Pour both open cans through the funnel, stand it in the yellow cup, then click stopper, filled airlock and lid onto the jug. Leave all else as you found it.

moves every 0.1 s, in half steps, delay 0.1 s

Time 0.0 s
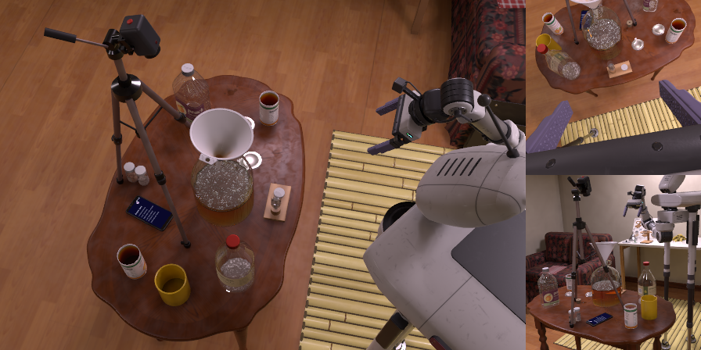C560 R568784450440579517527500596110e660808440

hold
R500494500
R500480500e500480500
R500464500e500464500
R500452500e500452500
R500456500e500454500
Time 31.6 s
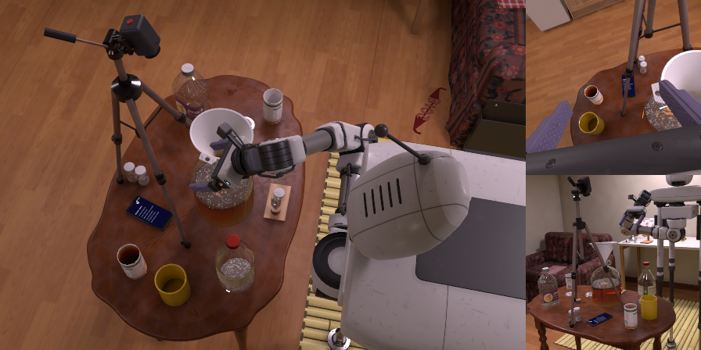C560 R463788426429564530539500592110e561805456

R422586469500552500500e426388487
R422594469500556500500
R425598471502556500500
R427602472500554500500
R429602472500554502500
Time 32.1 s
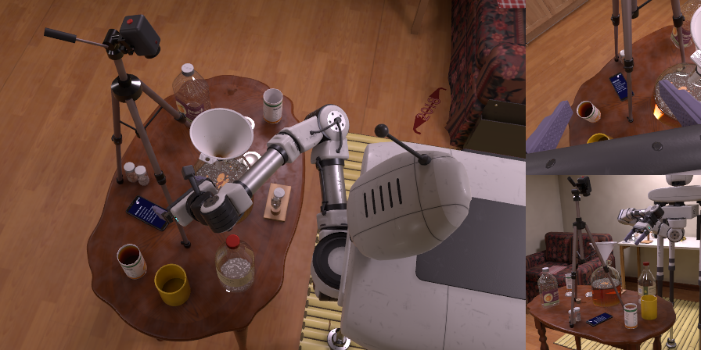C560 R444810419450565558575500566110e538783453

R431604471500552502500
R431604471500552500500e343500432
R431608473500550500500e356514427
R433606473500552500500e369516419
R436608474500552500500e378522411
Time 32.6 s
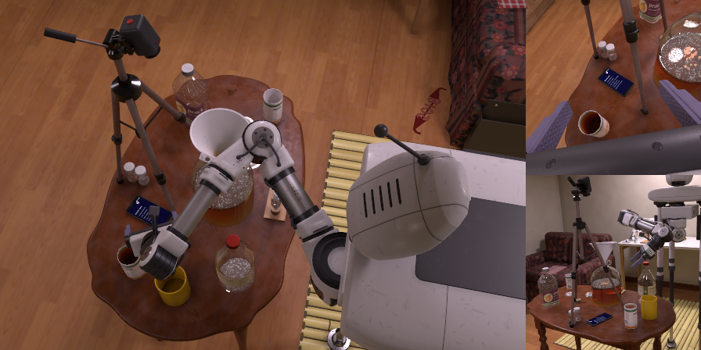C560 R427836412479564574596500527110e499780439

R434606475500552500500e388522403
R434608475500550500500e398536401
R434606475498548502500e406554399
R438598476498542502500e425568413
R445586479498532502500e438580425
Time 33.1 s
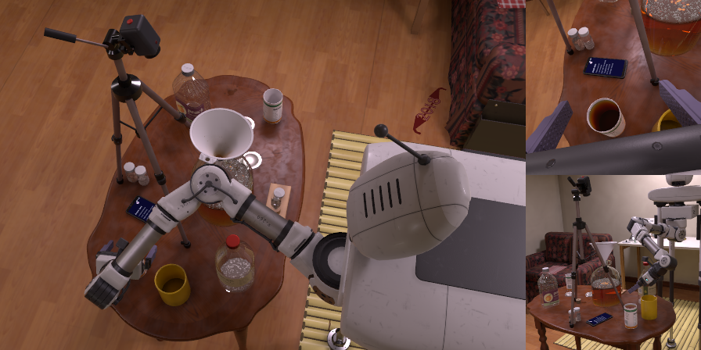C560 R410863406513564576598500483110e470789416

R458566482498522500500
R471548488498514500500
R487524495
R495510497
hold
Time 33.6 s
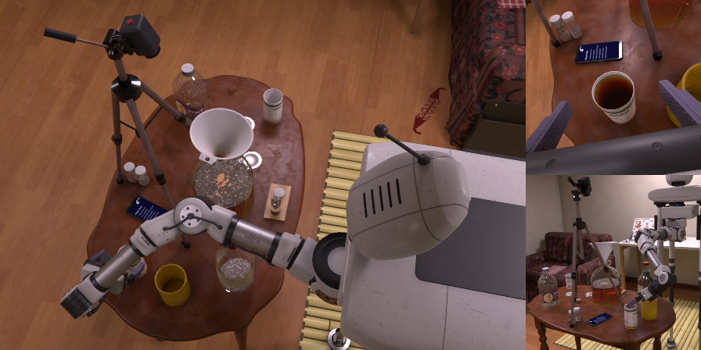C560 R402875403525564573595500468110e460803403

hold
R500518508
R501538516
R505558524
R505564525
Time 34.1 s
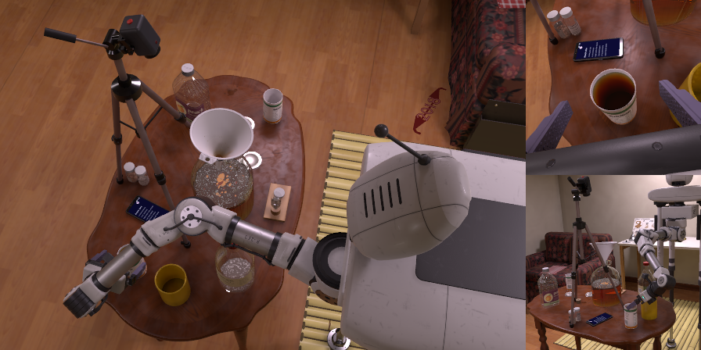C560 R402880405524564573595500468110e460805403

R508564527
R507556525
R506544519
R505534513
R504526509
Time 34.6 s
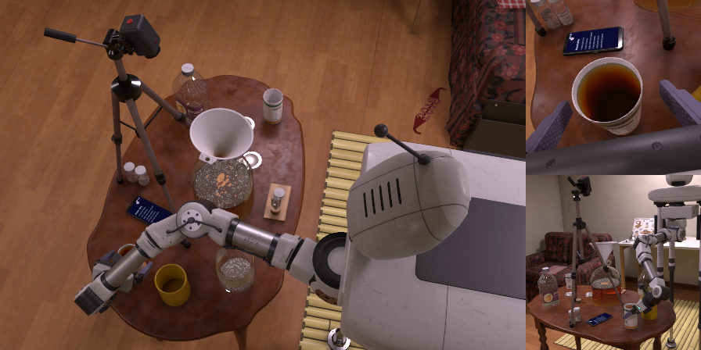C560 R404894411525564573595500468110e461813405

R502522510
R502514508
R501506504
hold
hold
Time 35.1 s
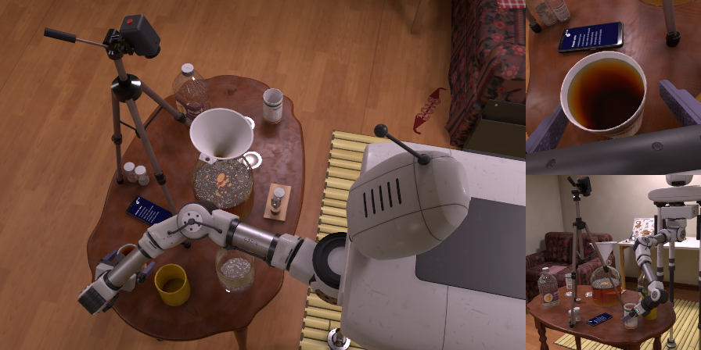C560 R405898413524564573595500468110e461816406

R500500500500500500460
R500500500500500500460
R500500500500500500460
R500500500500500500460
R500500500500500500460
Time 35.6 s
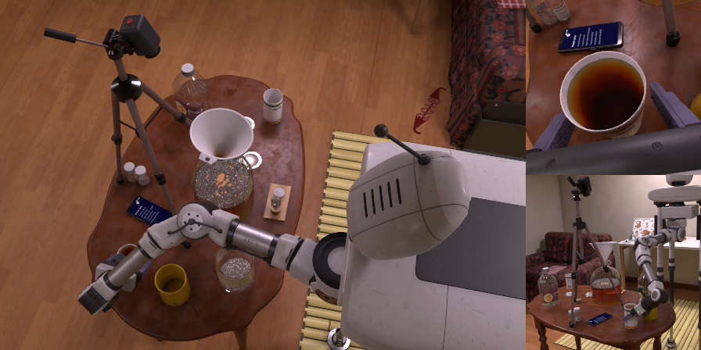C560 R405898413524564573595500468080e461816406

R500500500500500500460
R500500500500500500490
R500500500500500500490
R500500500500500500490
hold
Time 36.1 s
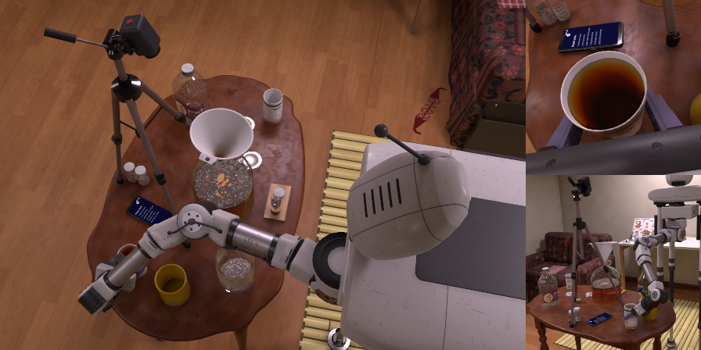C560 R405898413524564573595500468065e461816406

hold
hold
hold
R500484500
R500466500
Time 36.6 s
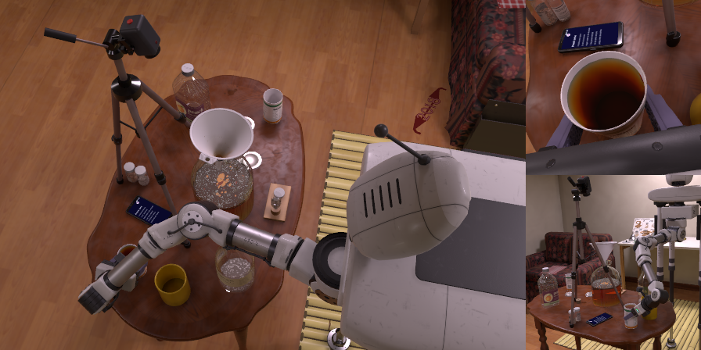C560 R405898413524564573595500468065e461816406

R500444500
R502428500500498500500
R502414502500492500500
R506404507500488500500
R513394512502482500500
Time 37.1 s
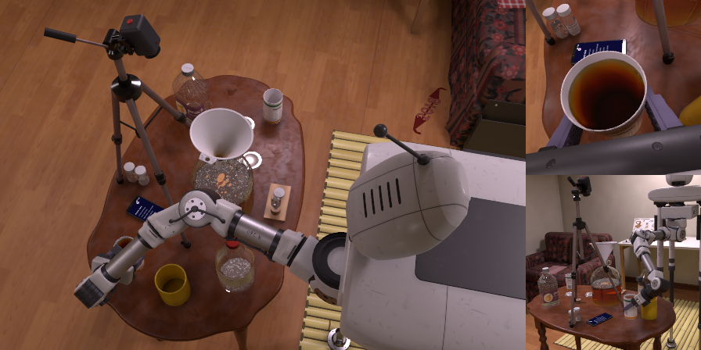C560 R405882413521565573596500472065e463806409

R518386517502476498500
R525384521502472498500
R530386527500472498500
R535388530500472500500
R537390529500472500500e580428551
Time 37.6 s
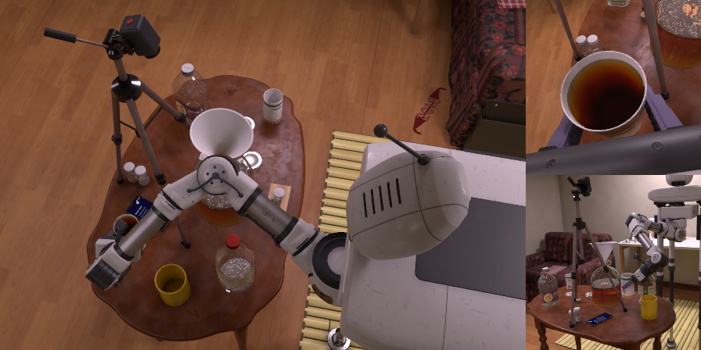C560 R411854418505564576600500494065e475784419

R536392527500472500500e585460564
R537394529500472498500e587476566
R539394531502474500500e588484561
R541392532502474500500e592478550
R543394532502476500500e590488549
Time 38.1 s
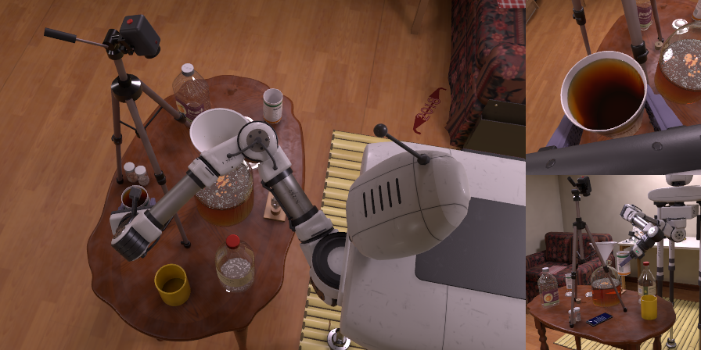C560 R420828425486565575598500518065e496772433

R544394534502478500500e592482538
R546398533500482500500e590482530
R550400535500484500500e586498531
R555404538500486500500e584506530
R560410545502490500500e585506525
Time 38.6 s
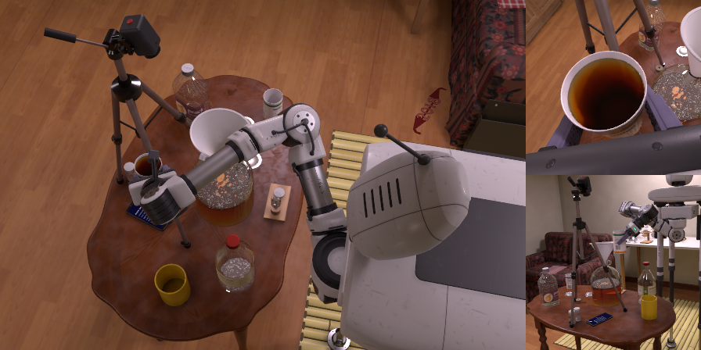C560 R432802433473565571594500535065e519769443

R570424553502494500500e585516525
R579440557e583530528
R585466564e593532524
R585488566500504500500e602518512
R578506560e595518505
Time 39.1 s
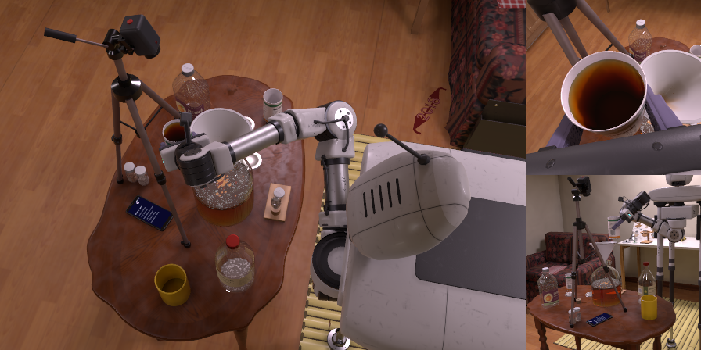C560 R451788447470564571592500539065e541774449

R563512546500504500500
R546514533
R532512524
R517506513500502500500
hold
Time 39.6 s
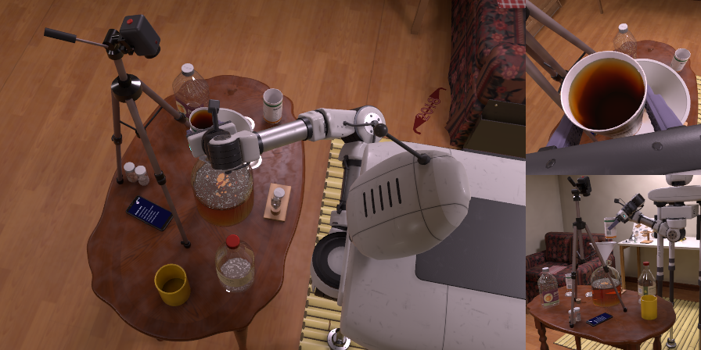C560 R464791457472564571593500537065e559779450

hold
hold
R502498500
hold
hold
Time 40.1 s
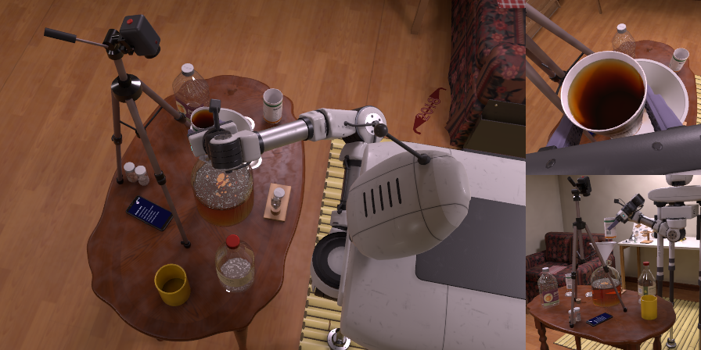C560 R465791457472564571593500536065e560780450

hold
hold
R500496498492500502500
R497496496483500506500
R495494495473500510500e506506501
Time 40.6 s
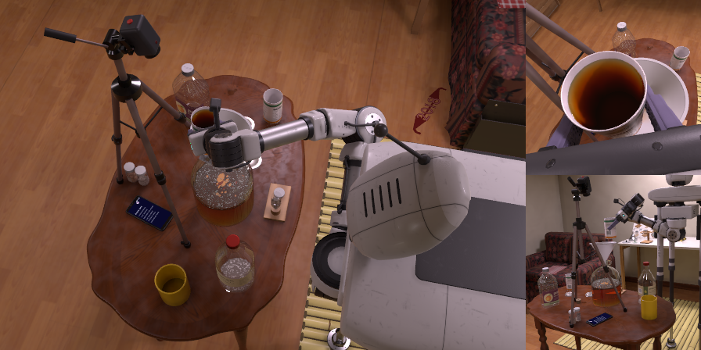C560 R464791457472567569593502536065e560780450

R494496493469500510500e513496495
R496494493469500510500e512500498
R496494493469500510500e503516505
R496496493471500510500e498522509
R496498493473500508500e497520507
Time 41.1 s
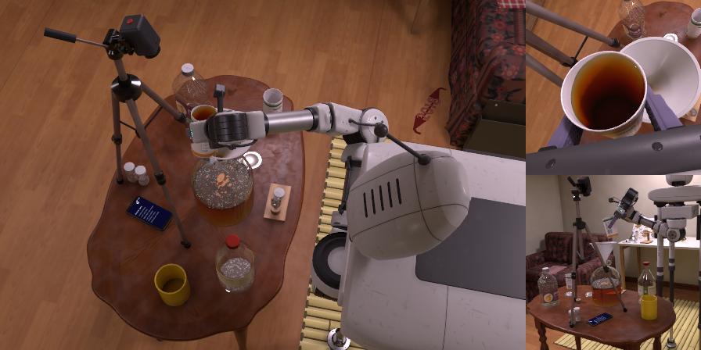C560 R463790456465579550592520534065e561782451

R498496492477500507500e497514505
R498498492479500506500e508504500
R498498492479502508500e517492494
R498498492481502508500e515496495
R498498492481500506500e506508501
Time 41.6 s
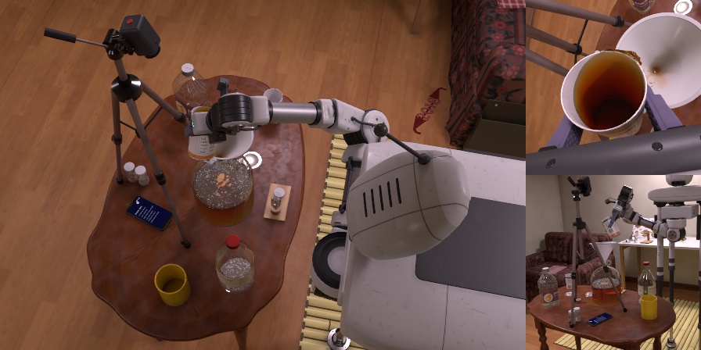C560 R462790454460585534591532528065e562784451

R499500494481500506500
R499500496483500506500
R499500496483500506500
R499500494485500505500
R499500494485500505500
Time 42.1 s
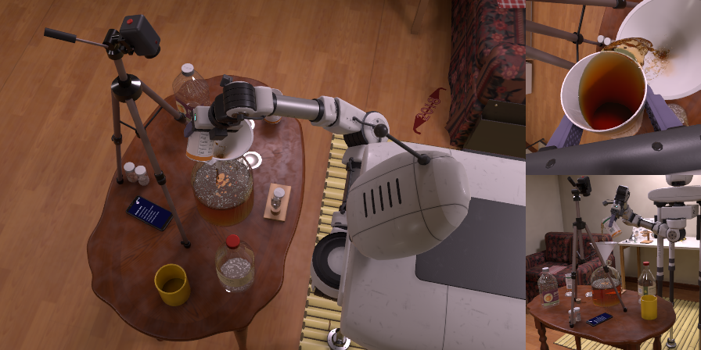C560 R462790453455587520589540523065e563788452

R499500496485500505500
R501500496485500505500
R500502498487500505500
R500502498489500504500
R500502498489500504500
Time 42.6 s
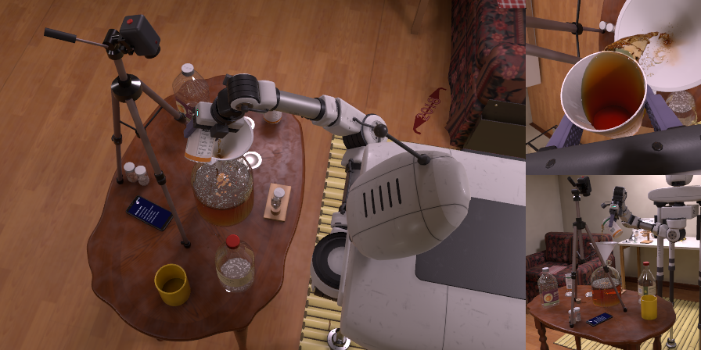C560 R462791452452587510587546517065e563792453

R502502498489500504500
R502502498489500504500
R500502498489500504500
R500502498488500502500
R500502498490500502500
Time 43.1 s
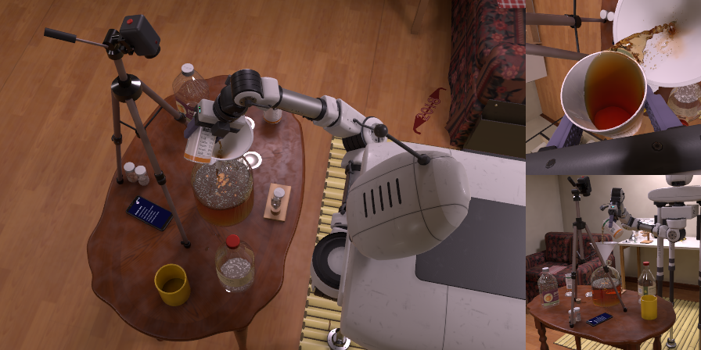C560 R461792451448586501585551513065e564796454

R500500498491500504500
R500500498491500504500
R502502498493500504500
R502502498492500502500
R502502500492500502500
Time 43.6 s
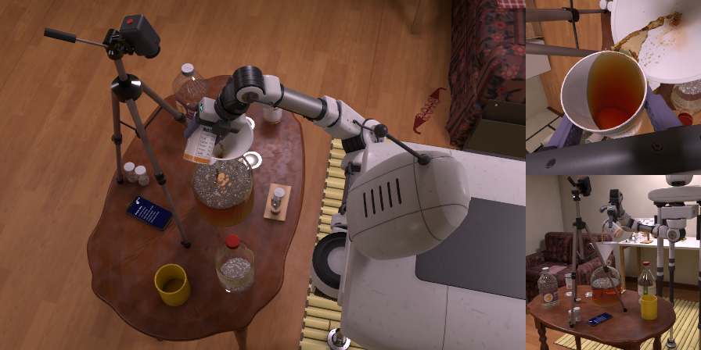C560 R461793451446584495584554509065e564799455

R500502500492500502500
R500502500493500504500
R500502500493500504500
R502502500493500504500
R500502500494500501500
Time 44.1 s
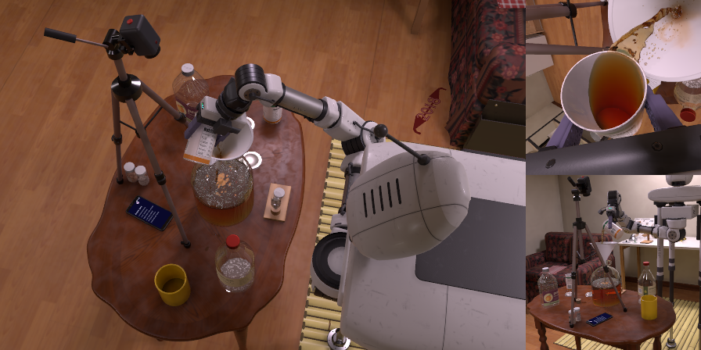C560 R461794451445583490583556505065e564802455

R500502500494500501500
R500502500494500501500
R502502500495500503500
R502500500495500503500
hold
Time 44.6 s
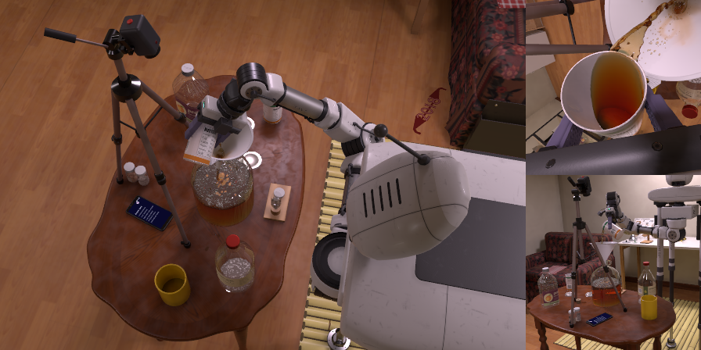C560 R461795451443581486582558503065e564804455

hold
R500500500496500501500
R500500500494500501500
R500502500494500501500
R500502500494500501500
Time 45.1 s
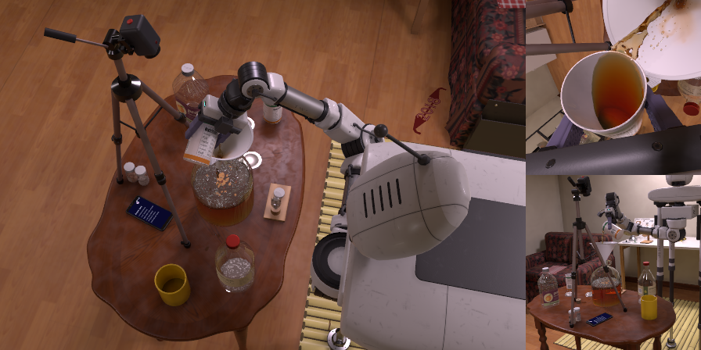C560 R461795451443580483581558501065e564806455

R500502500494500501500
R500500500495500503500
R500500500495500503500
R502502500495500503500
R502502500494500501500
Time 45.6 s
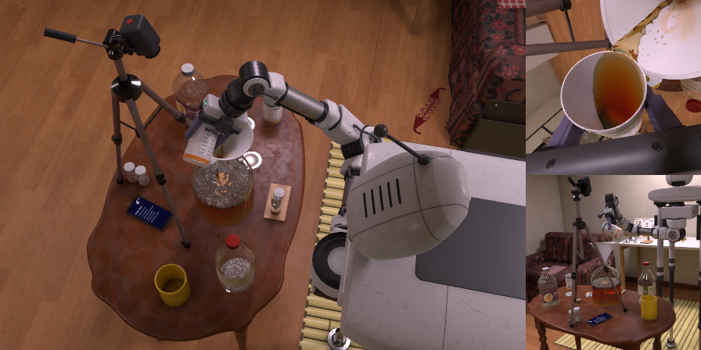C560 R461796451441578479580560498065e564808455

R500502500494500501500
R500500502492500502500
R500502502492500502500
R502502500495500503500
R500502500495500503500
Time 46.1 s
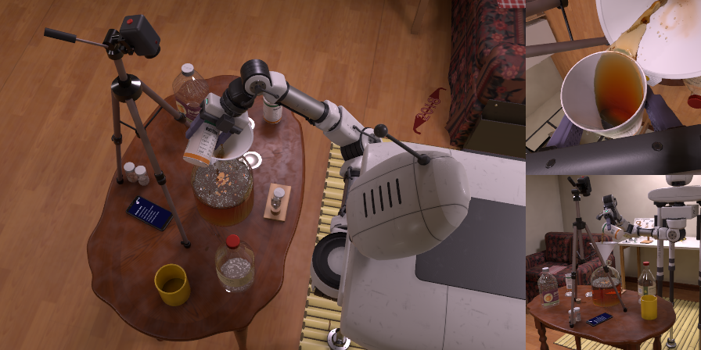C560 R461797451440576475579561494065e564810455

R500500500495500503500
R500500500492500502500
R500500500494500501500
R500502502494500501500
R500502500492500502500
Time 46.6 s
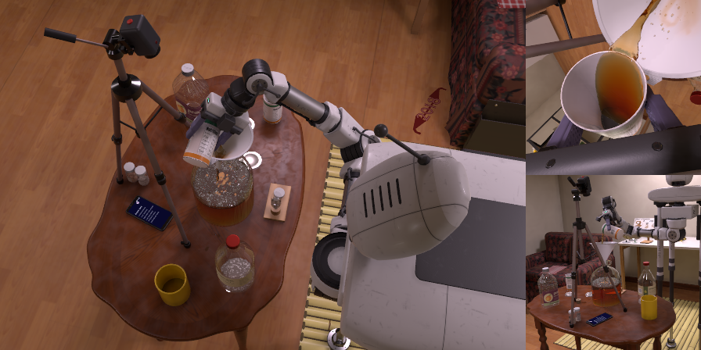C560 R461797451439574471578562492065e565813455

R502500500493500504500
R502500502493500504500
R500500502493500504500
R500500502492500502500
R500500500492500502500
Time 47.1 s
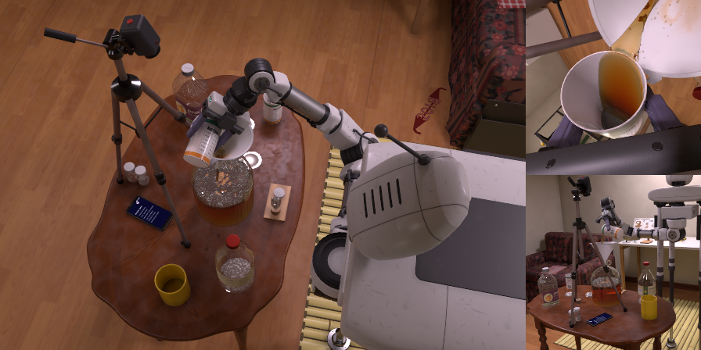C560 R462798451437570467577563488065e565816455

R500500502492500502500
R500500502493500504500
R500498502493500504500
R502498502492500502500
R502498502490500502500
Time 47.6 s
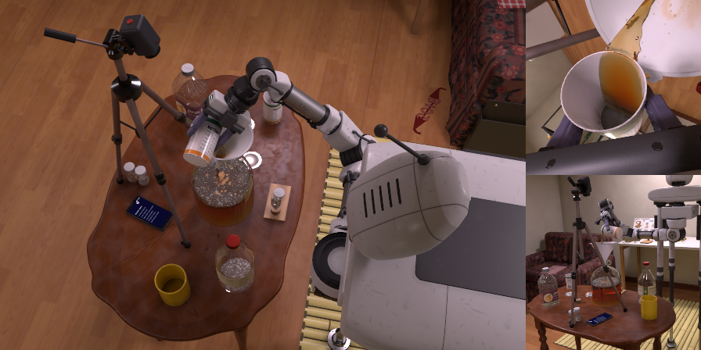C560 R462798452435566462575564484065e565818455

R500500502490500502500
R500498502489500504500
R500498502489500504500
R500498502489502504500
R501496504489500504500
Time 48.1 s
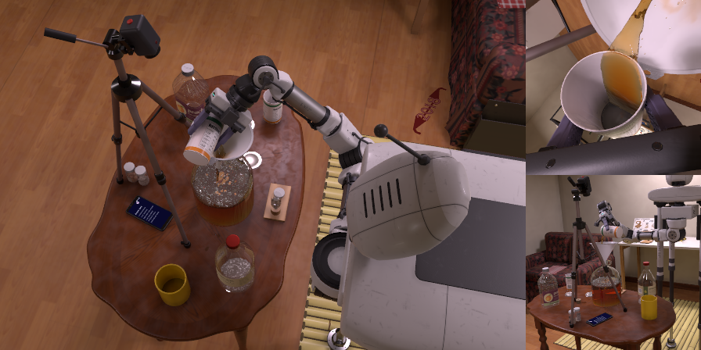C560 R462797452433560456573564477065e564822455

R501494504487500505500
R501494504487500505500
R501494504485500505500
R501492504483500506500
R501490506481500506500
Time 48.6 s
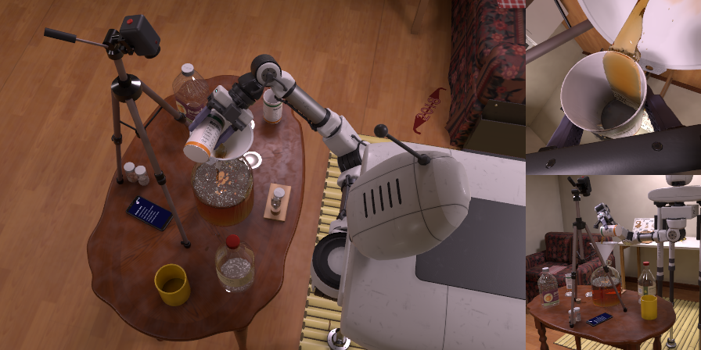C560 R462796453431551449570564469065e564826455

R503490505479500506500
R504490507477500507500
R502488508475500507500
R502488508475500507500
R502490508477500507500
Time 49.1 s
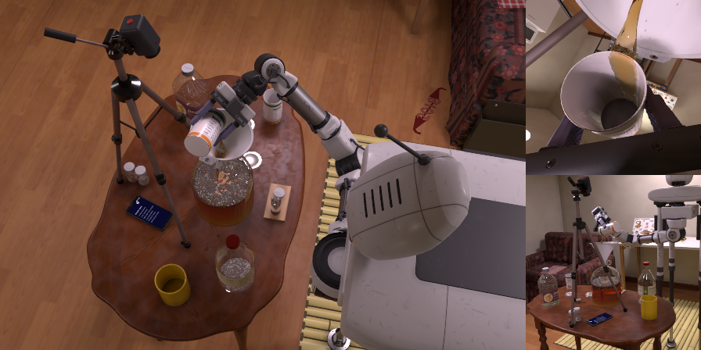C560 R463793455428538441567561458065e563830454

R501494504485500505500
hold
hold
hold
hold
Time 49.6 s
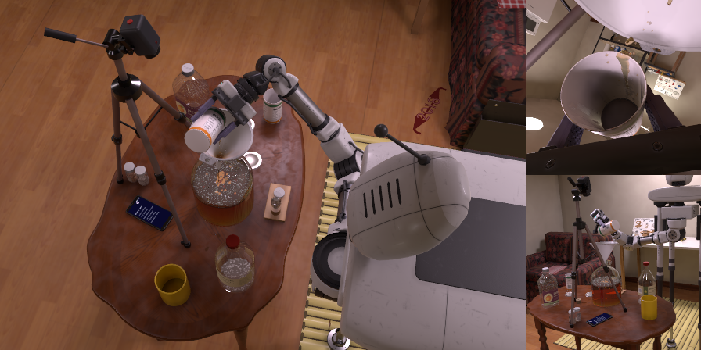C560 R463793456427530438565559452065e562834453

hold
hold
hold
hold
R500500500502500500500
